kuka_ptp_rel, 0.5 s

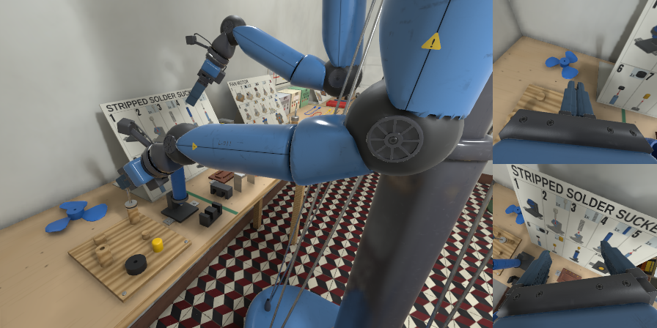R joints 25 -16 131 12 -82 150, 423 -327 269, 58 -4 -82, 8 -99 11, 94. L joints -32 -4 84 -17 -26 -159, 522 -22 129, 76 -32 -56, -38 -92 0, 5. Torso joints 845. Base. Camera 234 444 413, 2 -90 -44, -100 -3 2

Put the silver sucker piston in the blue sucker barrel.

L: PTP_REL {A1 -0.07, A2 -1.85, A3 10.35, A4 3.80, A5 -8.22, A6 -4.36}
L: GRIP(0.2)
